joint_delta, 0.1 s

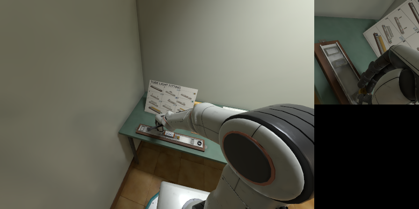R joints -28 6 134 -40 5 41, 498 251 66, 0 0 -100, 91 41 0, 10, tips 21 48 176, 34 80 178, 9 80 178, -14 57 90, -30 56 82. Torso joints 478. Base. Camera 23 174 752, 73 15 -67, 20 -98 0

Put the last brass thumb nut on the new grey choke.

R501501503454496549497t500501500i500499500m500499500r500500500l500500500 B500500500
